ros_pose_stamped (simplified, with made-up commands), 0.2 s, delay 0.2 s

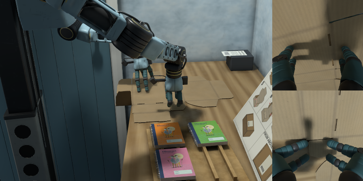R 461 -18 21, 1 15 -99, 12 98 15, 37, tips 19 -27 111, 19 27 111, -19 27 111, -19 -27 111. L 391 225 18, 16 -6 -99, 37 93 0, 112, tips 19 66 131, 19 -66 131, -19 -66 131, -19 66 131. Base. Camera 189 -1175 610, 10 91 -40, 99 -13 -5
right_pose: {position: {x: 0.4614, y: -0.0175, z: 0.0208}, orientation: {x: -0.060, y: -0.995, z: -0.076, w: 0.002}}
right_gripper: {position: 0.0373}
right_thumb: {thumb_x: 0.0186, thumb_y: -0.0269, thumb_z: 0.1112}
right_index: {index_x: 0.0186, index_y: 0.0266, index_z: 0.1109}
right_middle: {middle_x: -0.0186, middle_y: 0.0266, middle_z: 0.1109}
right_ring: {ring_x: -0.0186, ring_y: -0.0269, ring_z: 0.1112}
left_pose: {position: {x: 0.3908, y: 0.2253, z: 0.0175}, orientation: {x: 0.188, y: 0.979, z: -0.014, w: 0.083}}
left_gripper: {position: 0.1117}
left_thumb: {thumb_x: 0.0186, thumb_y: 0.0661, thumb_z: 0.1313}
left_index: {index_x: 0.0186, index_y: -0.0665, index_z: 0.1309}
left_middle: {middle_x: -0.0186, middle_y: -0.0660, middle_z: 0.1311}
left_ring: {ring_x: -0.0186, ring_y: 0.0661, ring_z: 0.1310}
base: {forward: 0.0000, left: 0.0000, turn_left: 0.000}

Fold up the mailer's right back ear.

right_pose: {position: {x: 0.4764, y: -0.0165, z: -0.0049}, orientation: {x: -0.060, y: -0.996, z: -0.062, w: -0.005}}
right_gripper: {position: 0.0370}
right_thumb: {thumb_x: 0.0186, thumb_y: -0.0270, thumb_z: 0.1113}
right_index: {index_x: 0.0186, index_y: 0.0270, index_z: 0.1112}
right_middle: {middle_x: -0.0186, middle_y: 0.0270, middle_z: 0.1112}
right_ring: {ring_x: -0.0186, ring_y: -0.0270, ring_z: 0.1113}
left_pose: {position: {x: 0.3892, y: 0.2266, z: 0.0089}, orientation: {x: 0.198, y: 0.976, z: -0.011, w: 0.085}}
left_gripper: {position: 0.1017}
left_thumb: {thumb_x: 0.0182, thumb_y: 0.0598, thumb_z: 0.1336}
left_index: {index_x: 0.0186, index_y: -0.0485, index_z: 0.1358}
left_middle: {middle_x: -0.0186, middle_y: -0.0661, middle_z: 0.1310}
left_ring: {ring_x: -0.0186, ring_y: 0.0662, ring_z: 0.1310}
base: {forward: 0.0000, left: -0.0001, turn_left: 0.000}
